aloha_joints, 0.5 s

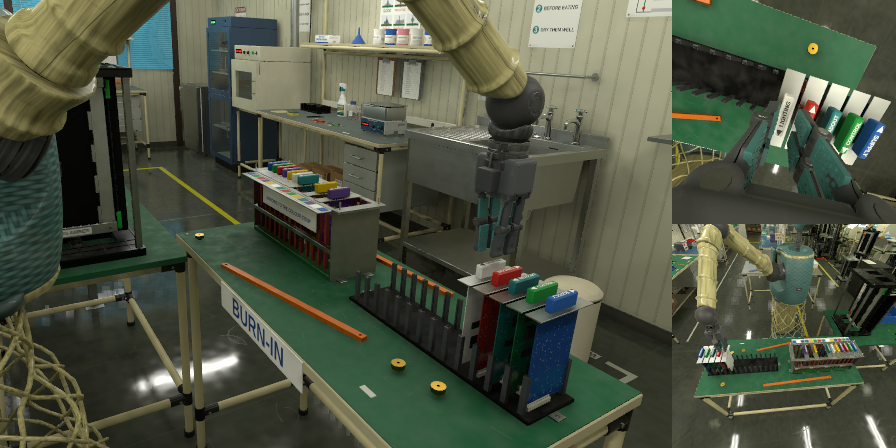R joints 150 40 -12 90 -33 -52 -2, 686 -661 240, 0 0 -100, -17 -98 0, 22. Torso joints 670. Base. Camera -84 -1080 538, 65 69 -32, 73 -68 4
[2.615, 0.691, -0.215, 1.577, -0.580, -0.908, -0.027, 0.19, 0.670, 0.000, 0.000, 0.000]

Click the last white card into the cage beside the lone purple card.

[2.580, 0.697, -0.211, 1.581, -0.581, -0.873, -0.025, 0.19, 0.670, 0.000, 0.000, 0.000]
